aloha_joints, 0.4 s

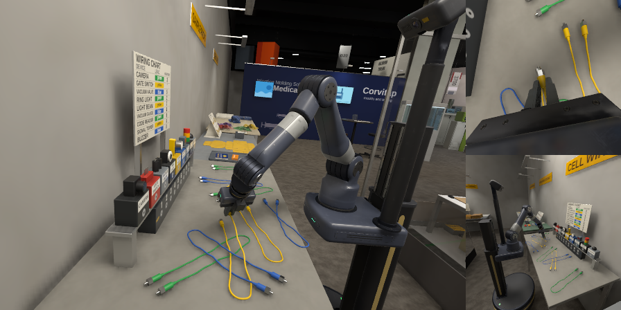R joints -33 48 82 -34 62 122, 509 165 71, 18 -47 -86, -93 -36 0, 12. Torso joints 530. Base. Camera 529 899 474, -2 -97 -26, -100 0 9
[-0.583, 0.832, 1.432, -0.592, 1.084, 2.126, 0.11, 0.530, 0.000, 0.000, 0.000]

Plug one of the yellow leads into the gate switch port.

[-0.543, 0.776, 1.396, -0.669, 0.847, 1.566, 0.00, 0.530, 0.000, 0.000, 0.000]
